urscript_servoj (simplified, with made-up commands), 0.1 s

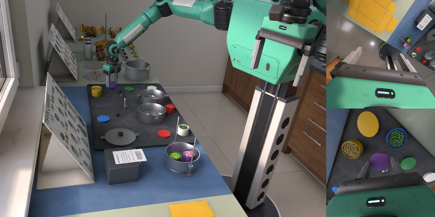R joints 72 85 -113 78 -82 50 56, 401 -715 826, 0 0 -100, -91 -41 0, 58. L joints 112 59 -87 104 -73 107 -132, 532 330 1287, 0 0 -100, 0 -100 0, 110. Torso joints 735. Base. Camera 1168 691 1504, -57 -68 -46, -80 60 10
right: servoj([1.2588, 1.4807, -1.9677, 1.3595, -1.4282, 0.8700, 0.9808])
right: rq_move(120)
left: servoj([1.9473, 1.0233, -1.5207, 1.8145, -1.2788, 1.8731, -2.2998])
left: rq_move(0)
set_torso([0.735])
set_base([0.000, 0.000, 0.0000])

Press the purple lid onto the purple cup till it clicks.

right: servoj([1.3182, 1.5537, -1.9090, 1.5218, -1.5424, 0.9774, 1.0523])
right: rq_move(143)
left: servoj([1.9468, 1.0229, -1.5209, 1.8130, -1.2793, 1.8728, -2.3009])
set_base([0.000, 0.000, 0.0003])
